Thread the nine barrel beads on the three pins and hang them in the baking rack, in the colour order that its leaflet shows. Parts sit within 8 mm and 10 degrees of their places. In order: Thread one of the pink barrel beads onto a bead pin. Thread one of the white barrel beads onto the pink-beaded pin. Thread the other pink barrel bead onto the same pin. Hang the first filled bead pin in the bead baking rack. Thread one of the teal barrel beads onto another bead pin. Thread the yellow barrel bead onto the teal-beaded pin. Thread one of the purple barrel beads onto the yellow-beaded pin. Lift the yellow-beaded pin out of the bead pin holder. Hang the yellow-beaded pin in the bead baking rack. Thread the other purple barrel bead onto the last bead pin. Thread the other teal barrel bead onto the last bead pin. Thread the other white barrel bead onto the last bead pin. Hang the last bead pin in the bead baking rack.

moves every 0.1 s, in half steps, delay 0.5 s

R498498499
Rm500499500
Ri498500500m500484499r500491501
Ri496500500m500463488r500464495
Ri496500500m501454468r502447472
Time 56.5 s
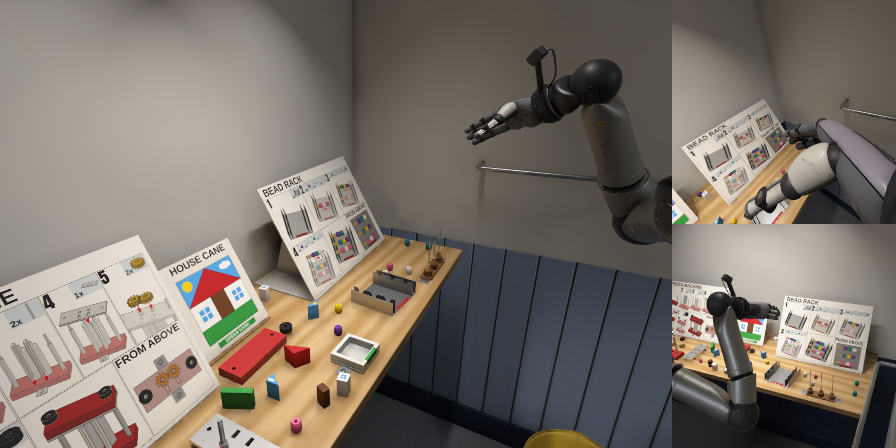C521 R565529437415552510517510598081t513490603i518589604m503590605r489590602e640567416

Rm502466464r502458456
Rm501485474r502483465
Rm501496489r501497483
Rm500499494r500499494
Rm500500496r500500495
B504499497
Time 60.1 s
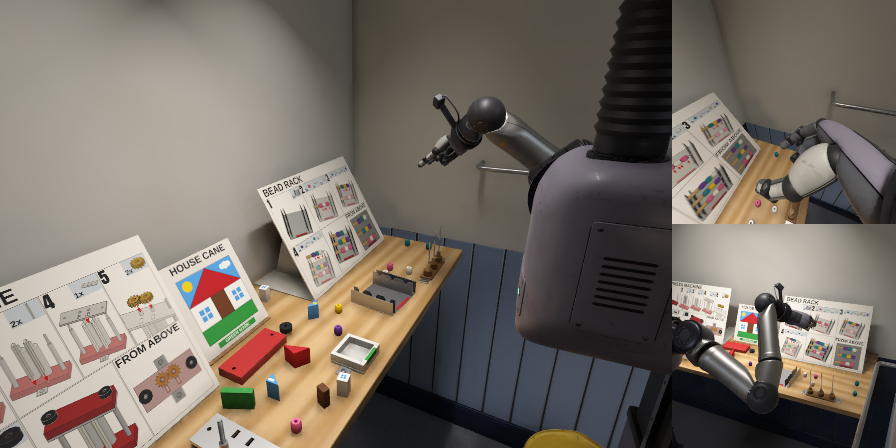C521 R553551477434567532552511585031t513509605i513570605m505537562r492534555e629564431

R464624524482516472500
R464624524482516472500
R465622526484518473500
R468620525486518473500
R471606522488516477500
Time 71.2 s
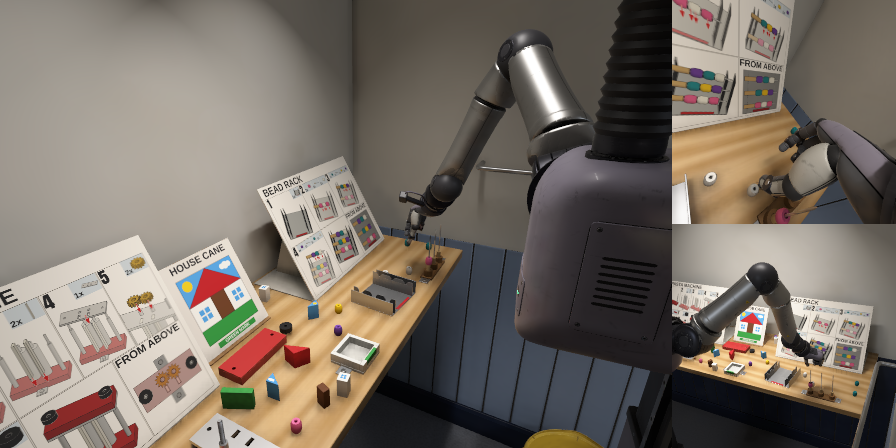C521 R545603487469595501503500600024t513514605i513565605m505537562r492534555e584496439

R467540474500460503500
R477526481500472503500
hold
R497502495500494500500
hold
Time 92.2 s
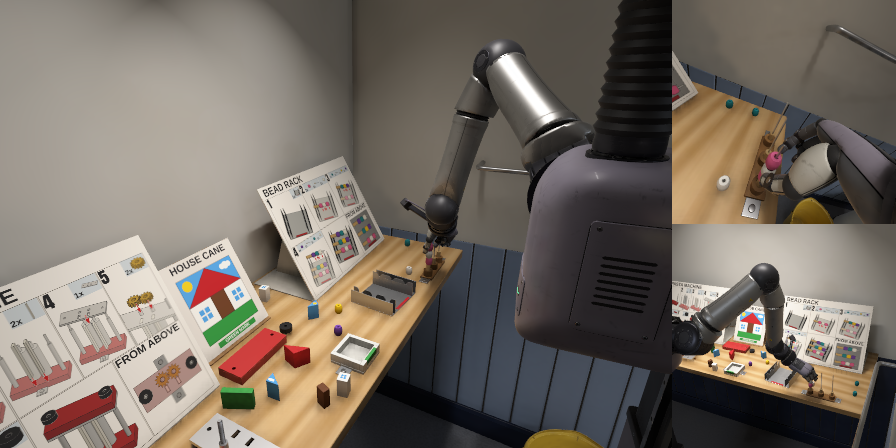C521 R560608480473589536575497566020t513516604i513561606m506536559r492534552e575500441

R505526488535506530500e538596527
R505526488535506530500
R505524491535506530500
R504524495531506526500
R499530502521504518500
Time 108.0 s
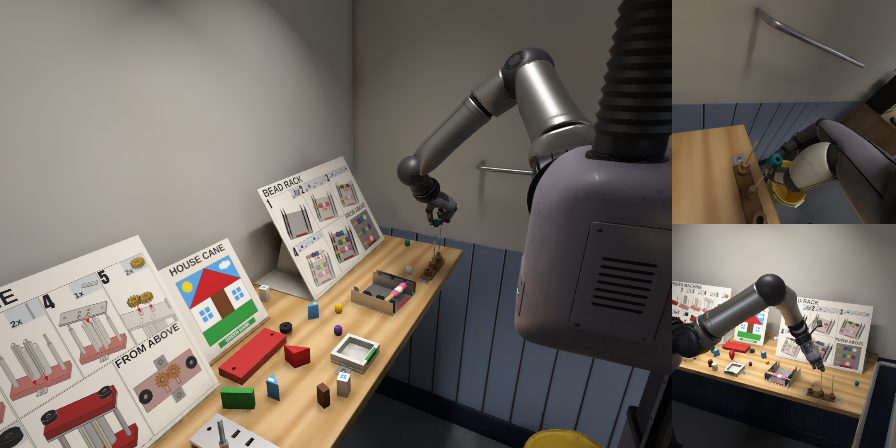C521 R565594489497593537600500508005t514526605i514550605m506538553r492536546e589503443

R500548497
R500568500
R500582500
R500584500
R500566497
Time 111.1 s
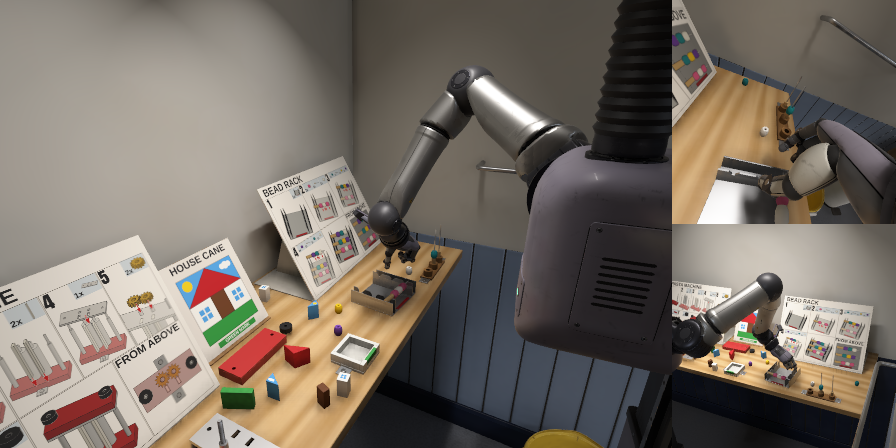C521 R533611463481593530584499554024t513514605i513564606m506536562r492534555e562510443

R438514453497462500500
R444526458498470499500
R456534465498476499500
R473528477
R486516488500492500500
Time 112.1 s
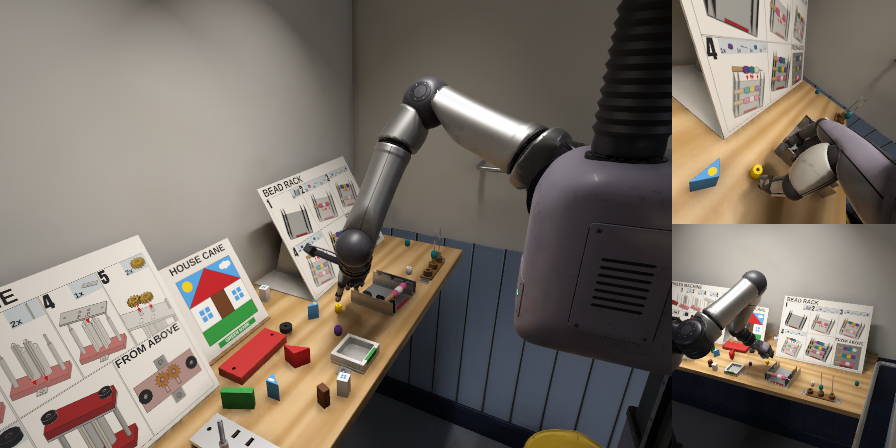C521 R501616440471595515544500590024t513514605i513564606m506536562r492534555e540515433

R489554507t500506500i500494500
R492544504t500505500i500494500
R496526502t500505500i500494500
Rt499505500i500494500
Rt499505500i500494500
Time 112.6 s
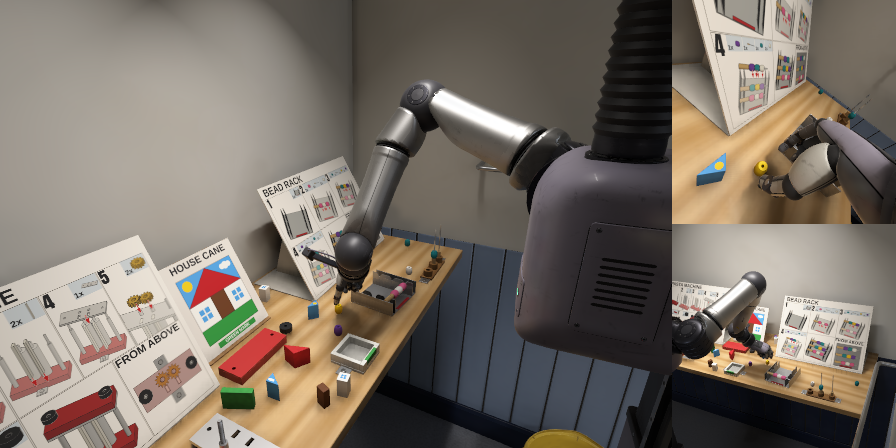C521 R501617440470594514543500590024t513514605i513564606m506536562r492534555e539516433

Rt500505500i501494500
Rt500506500
Rt501505498i501495498
Rt501509497i501491496m500500498r500500498
Rt501512496i502487495m500500497
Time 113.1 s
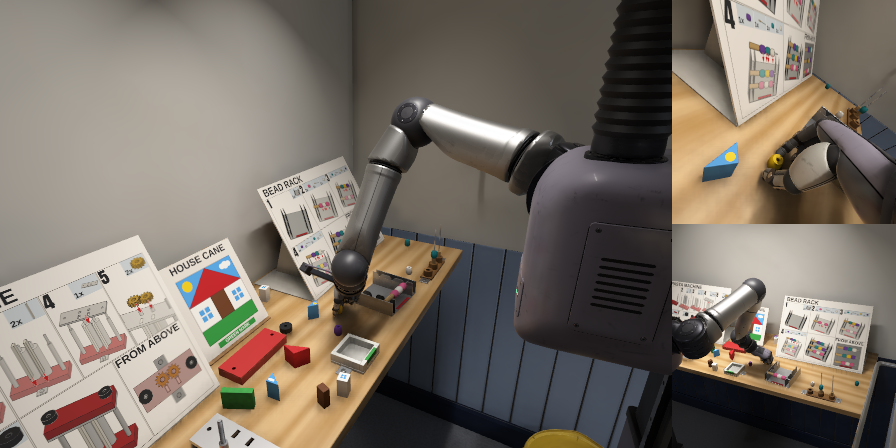C521 R499626441471594514543500590010t513523605i513554606m506536562r492534555e536523432

Ri502488496r500500497
Rm500500497
R501484498r500500498
R503460500m500500497r500500498
R519440511500504500500
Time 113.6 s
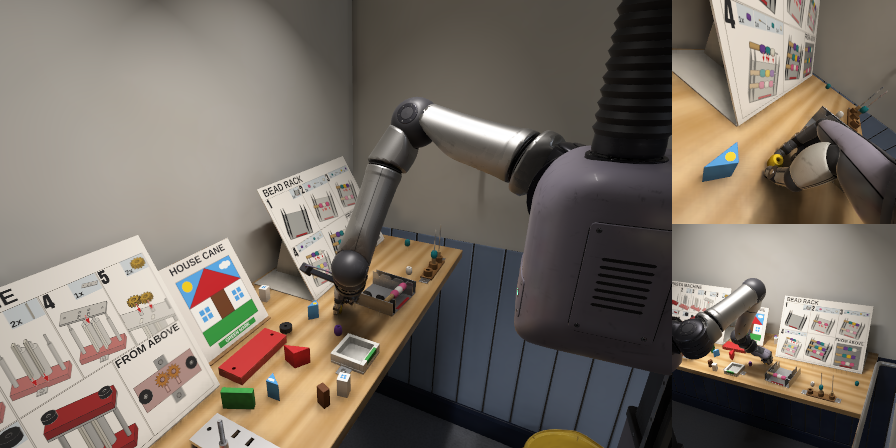C521 R499626441470594514543500590005t513526605i513550605m506537562r492534555e536523432

R548428530500510500500t502512496m500500497r500500498
R578430547500516500500
R600438556500520500500
R614450552500522500500m500501498r500501498
R620456544500524500500
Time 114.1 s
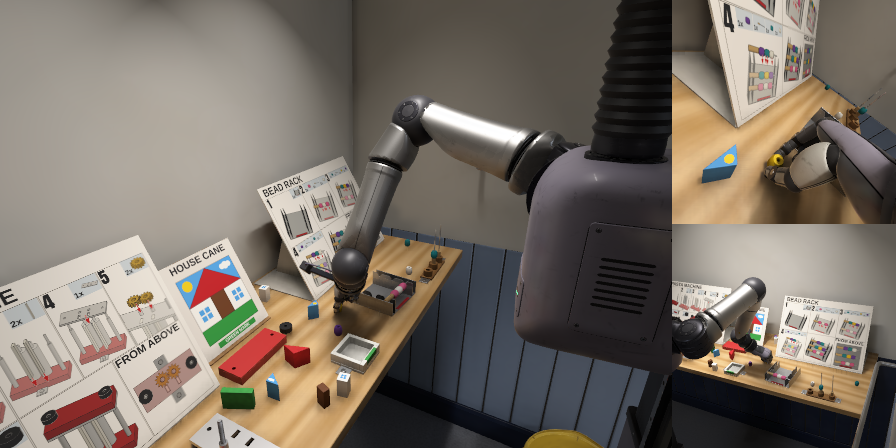C521 R499625441471594514543500590005t512526605i514550605m506537558r492534551e537521432

R623462541500526500500
R623464541500526500500
R619466551501526498500r500501499
R613466562501524498500
R605468573501524498500
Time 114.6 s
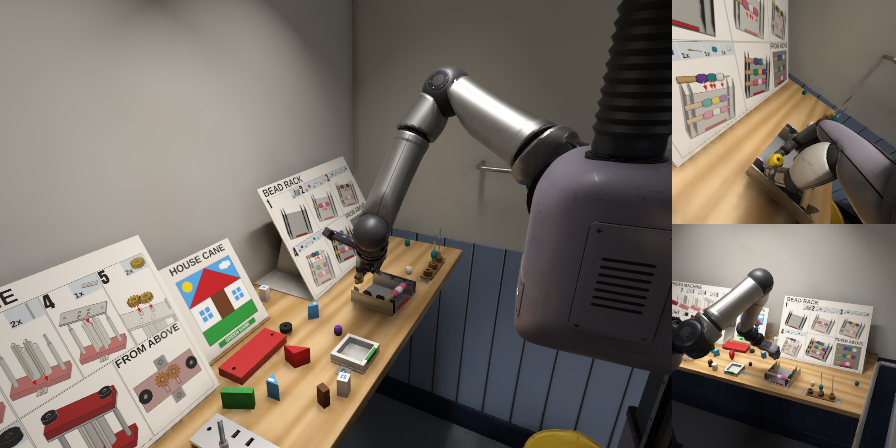C521 R514611451472594517552500585005t513526604i514550605m506537554r492534549e553509439

R598468583500524500500e571462478
R592468593500524500500e527450465
R586466599501526498500e488444456
R578466597501524498500e461452456
R564468588501520498500e449466465
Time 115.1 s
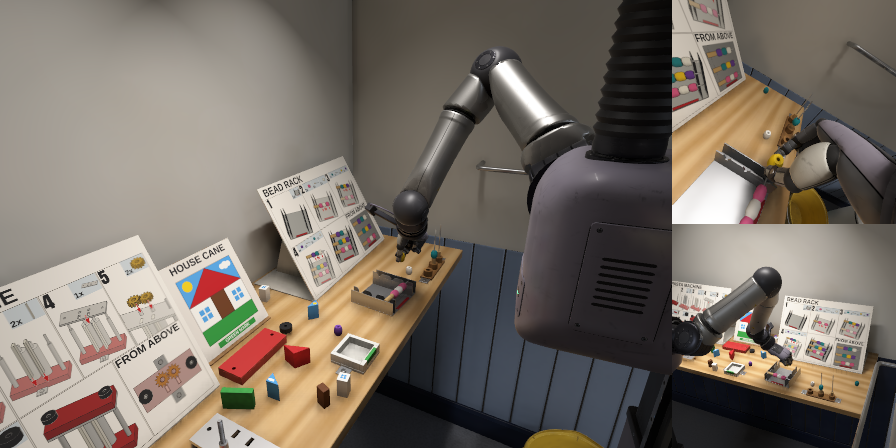C521 R540603462475594522567500575005t513526604i514550605m506538553r492536547e576502442

R545474567503514500500e454480477
R525484539e471490488
hold
R503496503
hold
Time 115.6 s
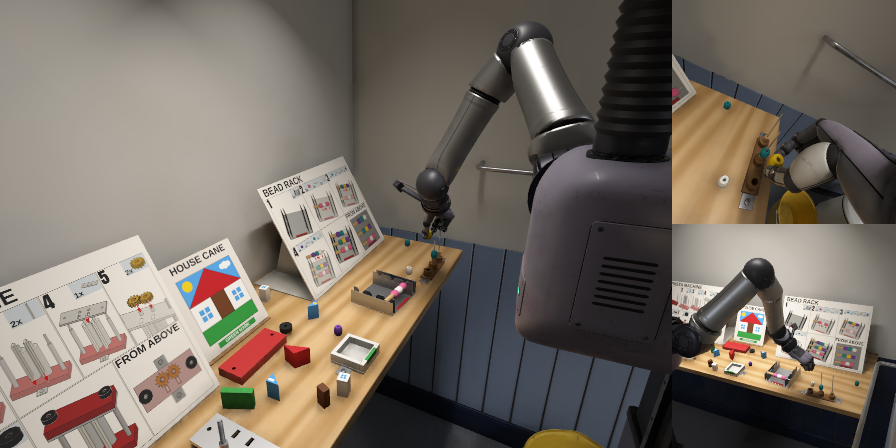C521 R559597481479594525579501562005t513526604i514550605m506538553r492536547e582492435

hold
R498502499
R498506499
R500512500
R500516500
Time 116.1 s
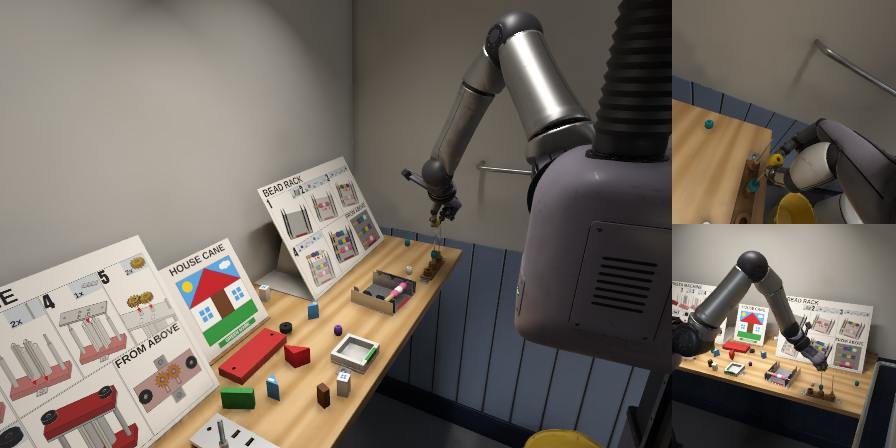C521 R565594490481594528582500557005t513526604i514550605m506538553r492536547e576489432

R500522497
R500528497
R500538497
R500548497
R500556497
R498556499
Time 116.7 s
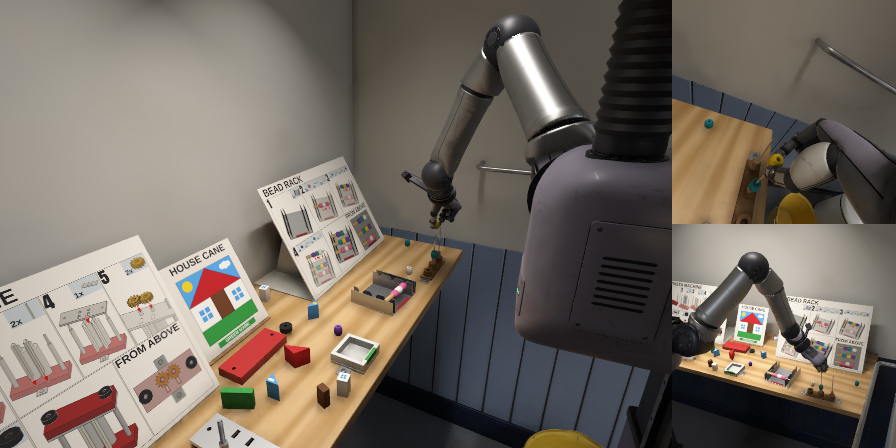C521 R565596490481594528582500557005t513526604i514550605m506538553r492536547e576491434

R500546497
R500532497
R500518497
hold
hold
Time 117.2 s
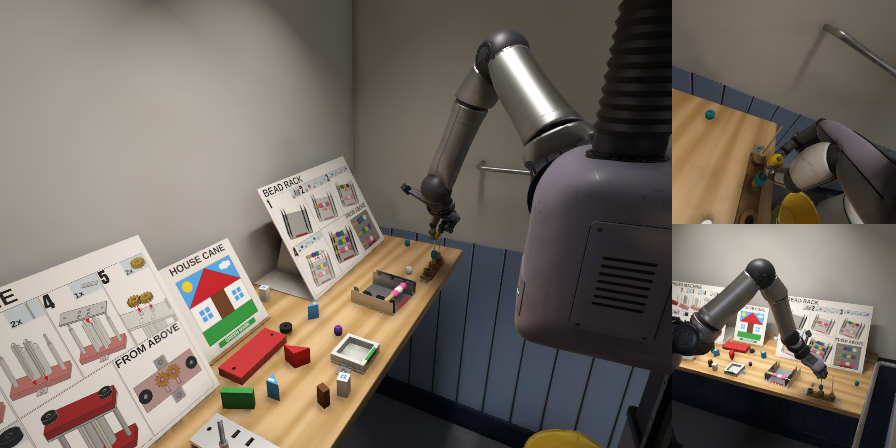C521 R565605490481594528582500557005t513526604i514550605m506538553r492536547e574497439

hold
hold
Rt501506498i501494498
R498500499t499500500i500499500
Rt500499500i500502500
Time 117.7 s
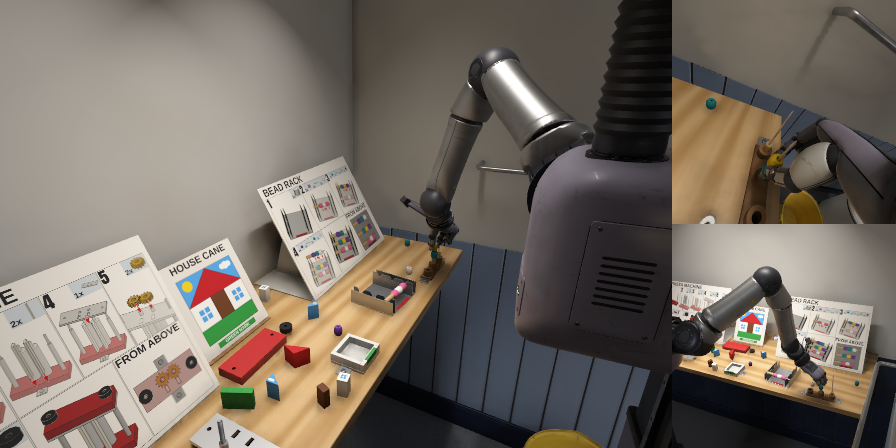C521 R565612490481594528582500557005t513526604i514550605m506538553r492536547e573502442

R500494497t500498500i500503500
R505474491t501497500i500504500
R509450484500498500500t500493500i499508500m500500502r500499502
R508422481501488498500t500491500i499510500m500500505r500499504
R500404482501476496500r500498505e504420433
R475412477501466496500m500500505r500499505e483426428
R448434469502462494500t500499500m500499504r500500505
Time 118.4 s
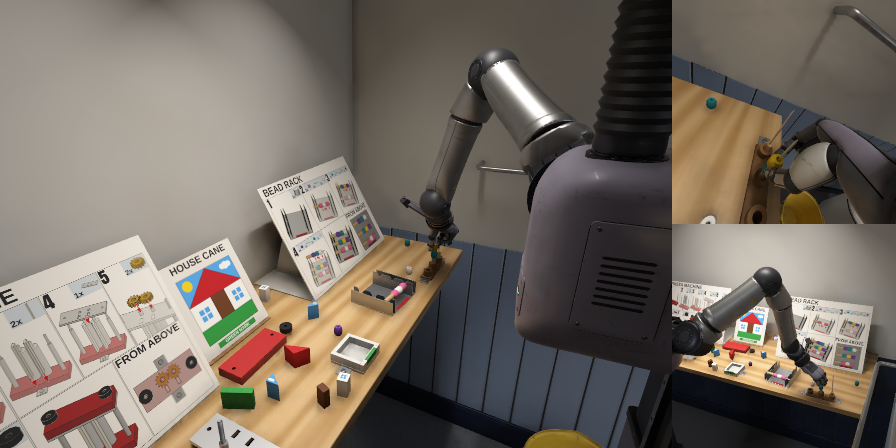C521 R565612490481594528582500557008t513525605i514552606m506538553r492536547e573503442

R430460465502460494500m500499504
R424478462502456494500r500500502
R416490460502454494500
R405494454502454494500
R396496449504454495500
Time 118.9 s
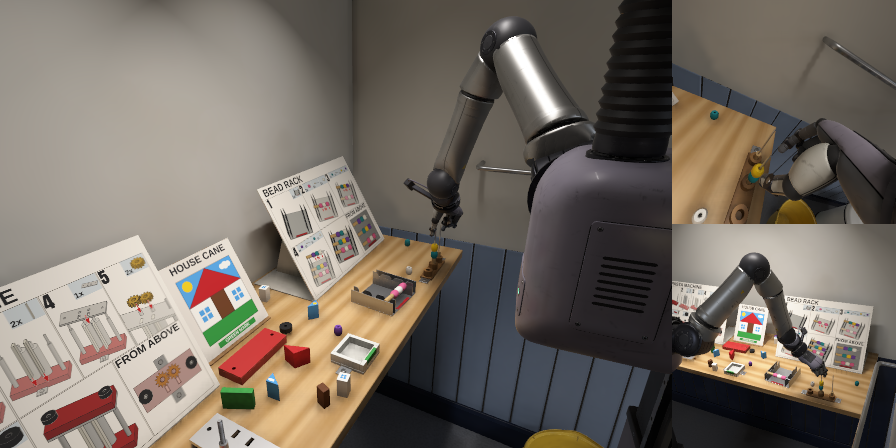C521 R565597487479594526575499566023t513515604i513563606m506538558r492534552e574490432

R389498445504452495500
R389498445504452495500
R389498445502452494500
R389498445502452494500
R387498444502454494500
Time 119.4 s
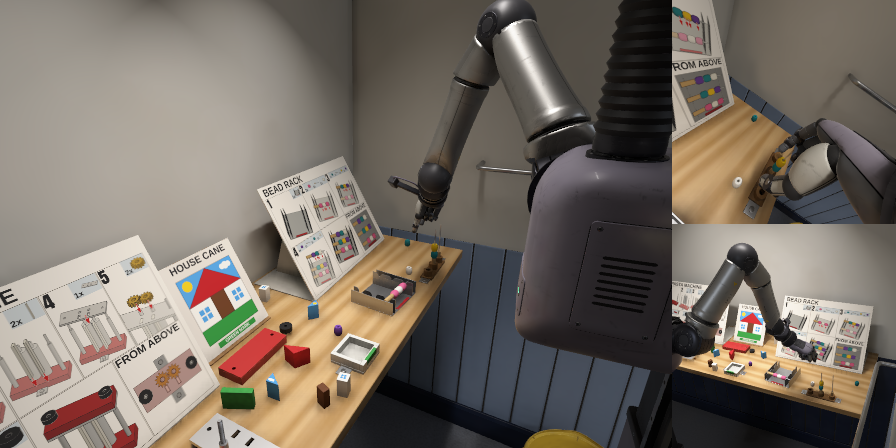C521 R549592479476595521551494586023t513515604i513564606m506537562r492534555e569485426

R387500444502454494500
R389500445504454495500
R395500448504452495500
R401500453504452495500
R411504456502452494500
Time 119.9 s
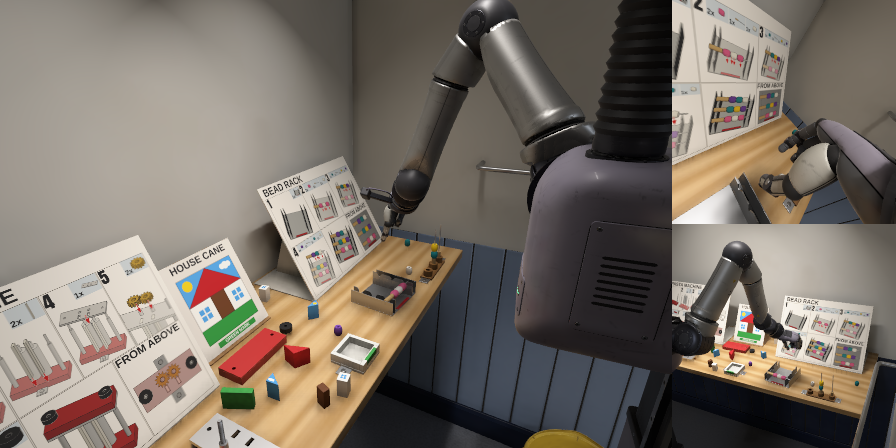C521 R528592469474595515523491597023t513515604i513564606m506537562r492534555e560485422

R416510457502454494500
R410520455502456494500
R399530452503460497500
R392544448503458497500
R395552448502458494500
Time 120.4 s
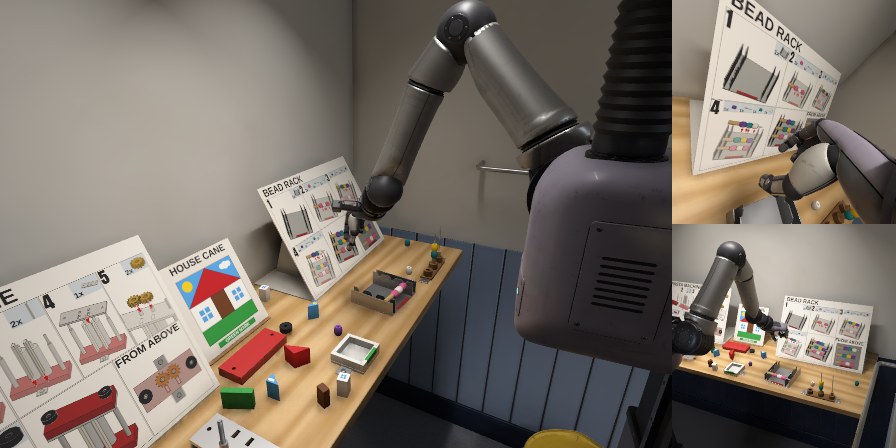C521 R503592457475596508485488598023t513515604i513564606m506537562r492534555e550487417

R410552455502460494500
R429544463503466497500
R457528477501478498500
hold
hold
